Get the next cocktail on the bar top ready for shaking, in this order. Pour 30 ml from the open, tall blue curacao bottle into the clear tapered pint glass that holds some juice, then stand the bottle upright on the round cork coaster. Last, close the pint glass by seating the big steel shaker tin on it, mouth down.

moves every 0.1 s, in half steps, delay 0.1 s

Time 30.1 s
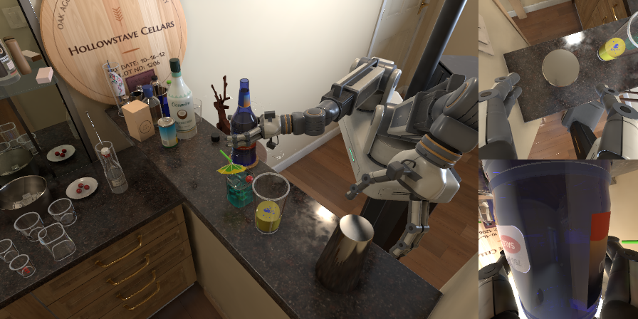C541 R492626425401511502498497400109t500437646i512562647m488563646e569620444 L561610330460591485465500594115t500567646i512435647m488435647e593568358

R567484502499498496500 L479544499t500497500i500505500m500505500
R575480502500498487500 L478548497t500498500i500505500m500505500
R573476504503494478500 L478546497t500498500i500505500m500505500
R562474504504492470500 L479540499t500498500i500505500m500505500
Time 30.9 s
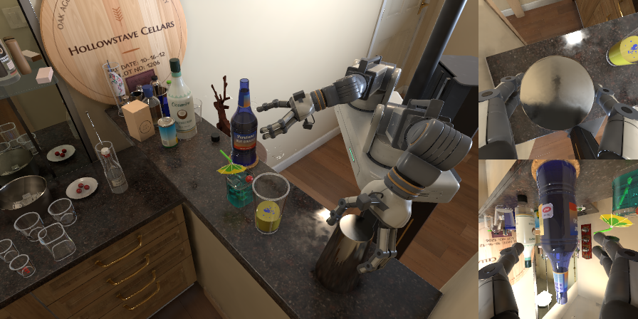C541 R517618426409540493507500400109t500437646i512562647m488562647e586602450 L553626329460591485465500594095t500559646i512446647m488446647e587582358

R527472509503490467500 Lt500496500i500505500m500505500
R522472510501492471500 Lt500496500i500505500m500505500
R518474510501494477500 Lt500496500i500505500m500505500
R513478511501494484500 Lt500496500i500505500m500505500
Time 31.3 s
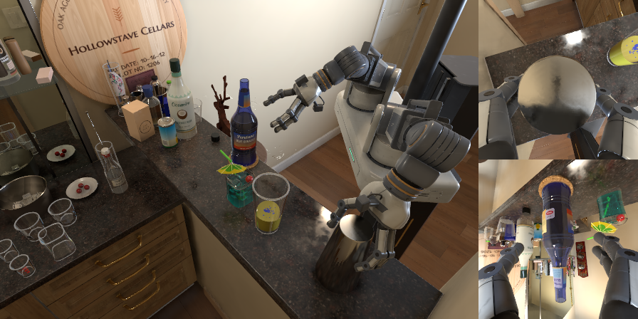C541 R522613427420559489514500401109t500437646i512562647m488562647e585588453 L553627329460591485465500594085t500554646i512452647m488452647e587583358

R508486507501496490500 Lt500496500i500505500m500505500
Lt500496500i500505500m500505500
R499498502 Lt500495500i500505500m500500501
Lt500495500i500505500m500499500
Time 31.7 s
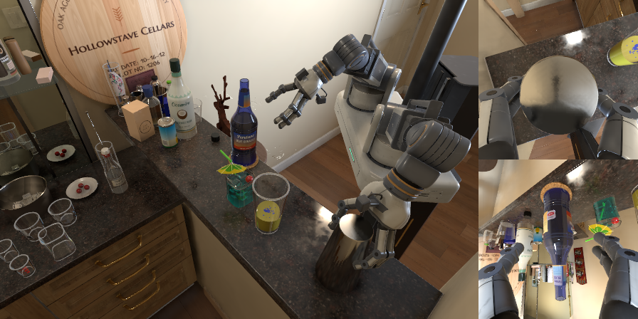C541 R524611428424564487516500401109t500437646i512562647m488562647e584583454 L553627329460591485465500594077t500550646i512457646m488456647e587583357

Lt500496500i500501500
Lt500496500i500499500
Lt500496500i500499500
Lt500495500
